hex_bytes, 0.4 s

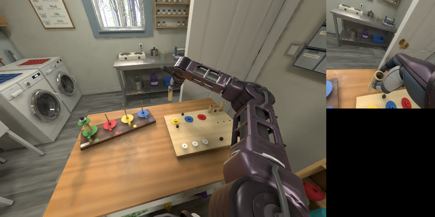R 44 311 558, -33 94 12, 34 0 94, 11, tips 13 22 105, 13 54 105, 6 37 53, -8 35 47, -18 35 43. Base. Head -32 39. Camera 551, 0 64 77, 100 0 0

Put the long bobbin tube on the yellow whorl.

BF25E192784D7FC740FFF800800800800800800800800800800800800800800800800800800800800
